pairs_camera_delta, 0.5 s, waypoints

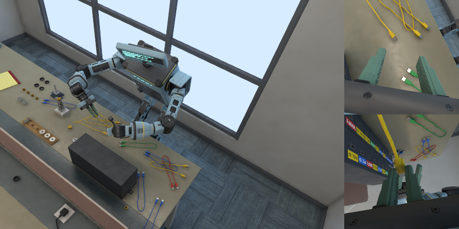R -519 0 1740, 52 82 22, 59 -53 61, 13. L -396 100 1726, -39 0 92, 89 -24 38, 50. Base. Camera 1568, 12 -68 -72

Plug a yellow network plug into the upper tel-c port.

R: position x=+24 y=-127 z=-145 rotation rx=-4.7 ry=+11.3 rz=+6.5 grip=-13 | L: position x=+3 y=+18 z=+41 rotation rx=+0.0 ry=+0.0 rz=+0.0 | base forward=+0 left=+0 turn_left=+0.0
